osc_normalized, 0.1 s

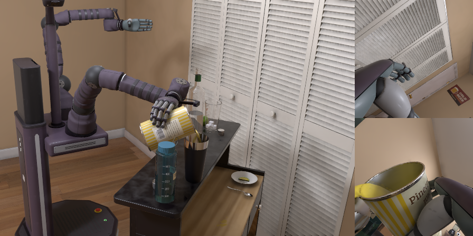R 106 -917 205, -53 -41 -74, -50 -55 67, 104, tips 17 -16 140, 21 102 141, 4 103 141, -13 101 136, -27 95 121. L 493 37 456, -8 -99 10, -100 8 -4, 114, tips 15 24 137, 21 -109 141, 4 -109 141, -13 -110 136, -28 -111 118. Camera -572 -2038 742, 51 78 -35, 85 -53 5

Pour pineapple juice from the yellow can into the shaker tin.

[0.000, 0.000, 0.000, 0.000, 0.000, 0.000, -0.55, 0.000, 0.000, 0.000, 0.000, 0.000, 0.000, 0.000, 0.000, 0.000, 0.000, 0.000, 0.000, 0.000, 0.000, 0.000, 0.000, 0.000, 0.000, 0.000, 0.000, 0.000, -1.00, 0.000, 0.000, 0.000, 0.000, 0.000, 0.000, 0.000, 0.000, 0.000, 0.000, 0.000, 0.000, 0.000, 0.000, 0.000]
